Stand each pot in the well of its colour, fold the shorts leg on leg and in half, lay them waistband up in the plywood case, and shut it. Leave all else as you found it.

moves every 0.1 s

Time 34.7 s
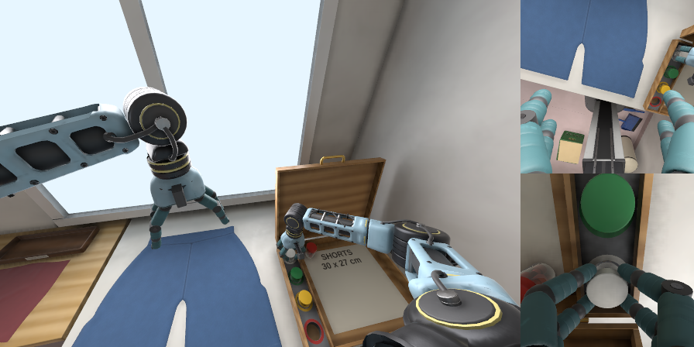C535 R533667347500600500402500481020t519482630i519518630m481520630r481480630e590588303 L466572307500600500590500543111t519566631i519434631m481434631r481566631e411529255 E474534

hold
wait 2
Rt500503499i501495499m501492498r501507498
Rt500499500i500500499m500500499r500499500
Rt500498500i500502500m500502500r500498500
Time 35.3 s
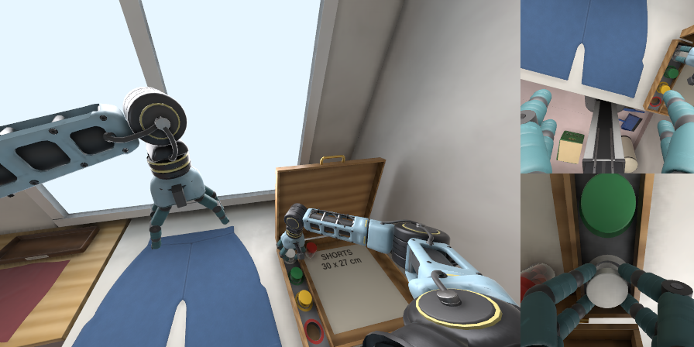C535 R533667348500600500402500481021t519481630i519519630m481521631r481480630e590588303 L466572307500600500590500543111t519566631i519434631m481434631r481566631e411529255 E474534

Rt500496500i500504500m500504500r500496500
hold
hold
Rt500498500i500502500m500501500
Ri500502500
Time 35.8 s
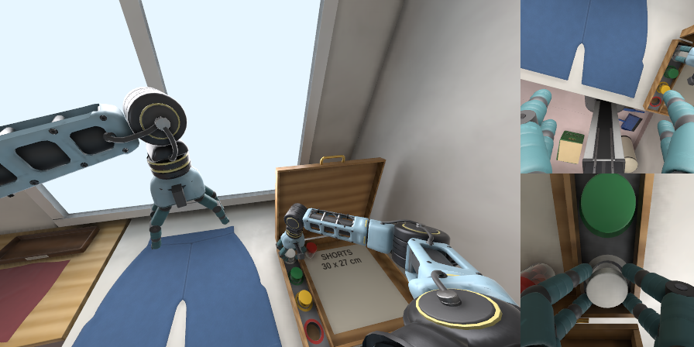C535 R533667348500600500402500481031t519476630i519523630m481525631r481475631e590588303 L466572307500600500590500543111t519566631i519434631m481434631r481566631e411529255 E474534

Rt500498501i500502501
hold
Rm500501501
Ri500501500
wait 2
R499495499t500488500i500512500m500511500r500488501
R499489499
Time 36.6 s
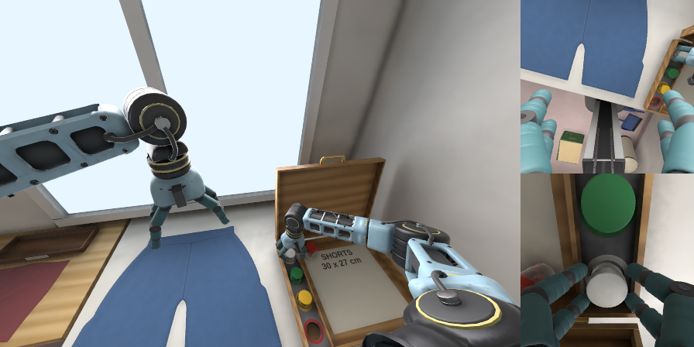C535 R533667348500600500402500481040t519472631i519528631m481528632r481473631e590588303 L466572307500600500590500543111t519566631i519434631m481434631r481566631e411529255 E474534

R500480499r500490500
R501473499i500504500
R509468501
R517467503
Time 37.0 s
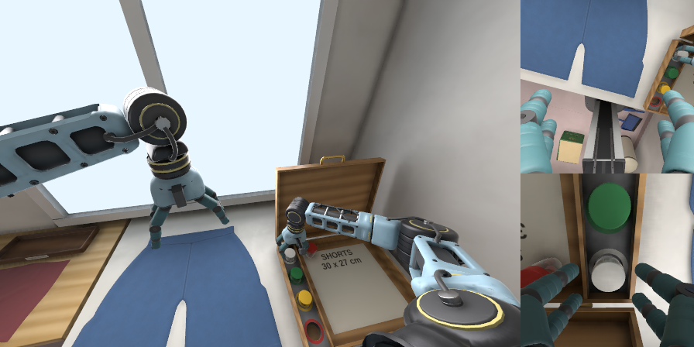C535 R534659348500600500402500481057t519463631i519537631m481536631r481463631e593585303 L466572307500600500590500543111t519566631i519434631m481434631r481566631e412529255 E474534

R529474506m500501500
R538484509
R544493511
R546499512
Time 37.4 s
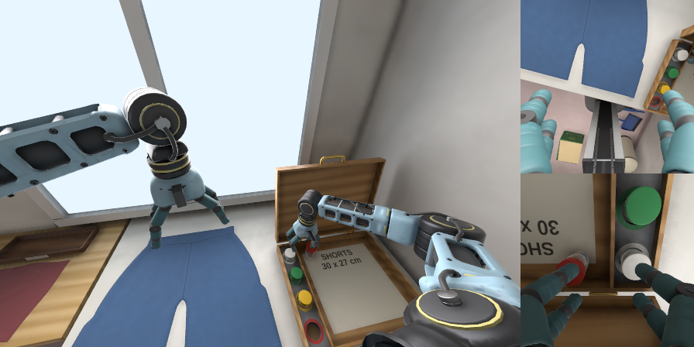C535 R545654351500600500402500481057t519463631i519537631m481537631r481463631e599580301 L466572307500600500590500543111t519566631i519434631m481434631r481566631e411529255 E474534

R542509510
R535520508
R524528505
R514530502
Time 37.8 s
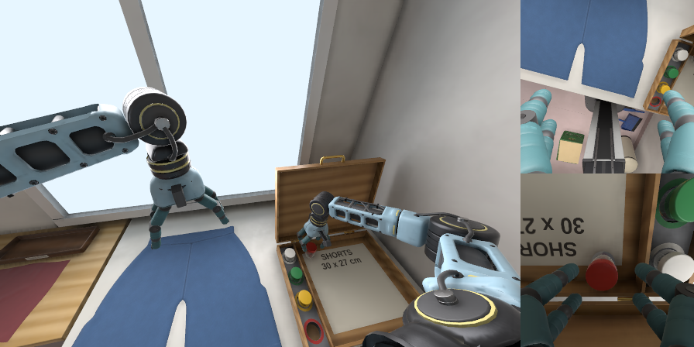C535 R555660354500600500402500481057t519463631i519537631m481537631r481463631e601578298 L466572307500600500590500543111t519566631i519434631m481434631r481566631e411529255 E474534

R506527500
R501521499
R500513499
hold
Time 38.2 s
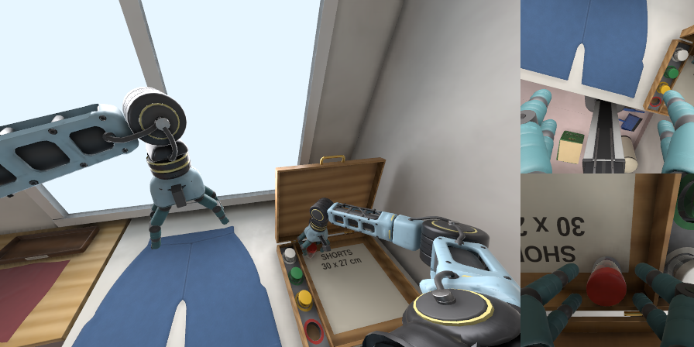C535 R556666354500600500402500481057t519463631i519537631m481537631r481463631e600581298 L466572307500600500590500543111t519566631i519434631m481434631r481566631e411529255 E474534

hold
R499500498
hold
hold
hold
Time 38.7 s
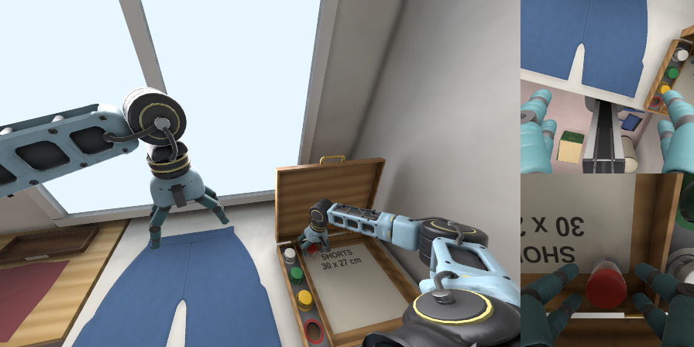C535 R556667354500600500402500481057t519463631i519537631m481537631r481463631e600581299 L466572307500600500590500543111t519566631i519434631m481434631r481566631e411529255 E474534

hold
Rt500512500i500488500m500488500r500512500
hold
Rt500512500i500488500m500488500r500512500
Rt500513500i500487500m500487500r500512500
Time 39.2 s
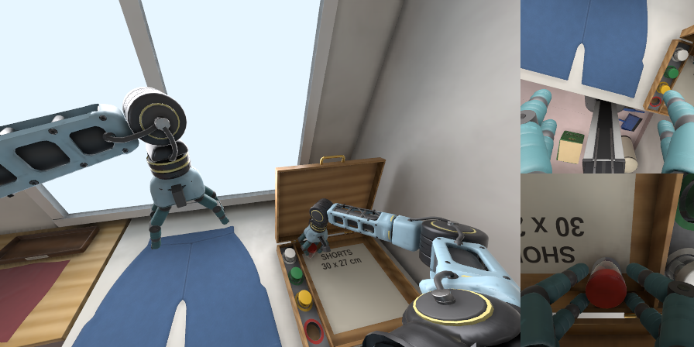C535 R556667354500600500402500481035t519475631i519526631m481526632r481473631e600581299 L466572307500600500590500543111t519566631i519434631m481434631r481566631e411529255 E474534

Rt500511500i500488500m500488500r500512500
Rt500502499i500496499m500496499r500504499
Rt500503498i500494497m500491496r500507497
Rt499505497i500491496m500488495r500511496
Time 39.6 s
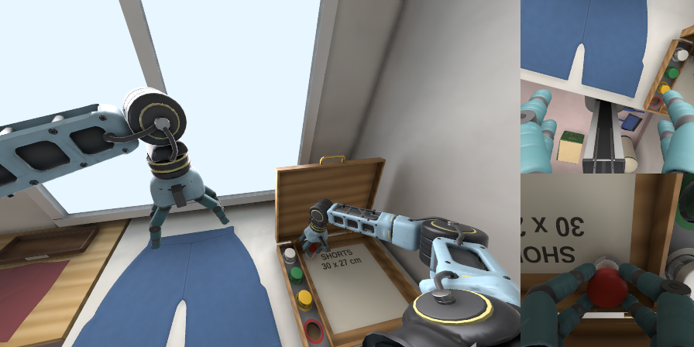C535 R556667354500600500402500481022t519481631i519519631m481521632r481478631e600581299 L466572307500600500590500543111t519566631i519434631m481434631r481566631e411529255 E474534

Rr500511496
R500499499i500493497
Rt500505498r500511496
Rm500489496
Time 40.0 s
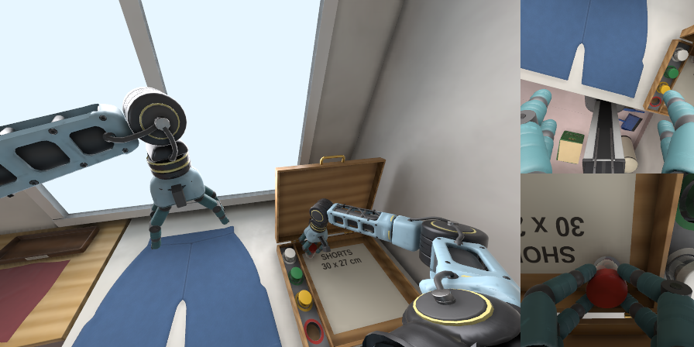C535 R556667354500600500402500481021t519482630i519518630m481520631r481479631e600581299 L466572307500600500590500543111t519566631i519434631m481434631r481566631e411529255 E474534

Ri500492497r500511496
Rm500488495r500512496
Rt500505498
R500497499t500506498i500491497m500487495 L500497498
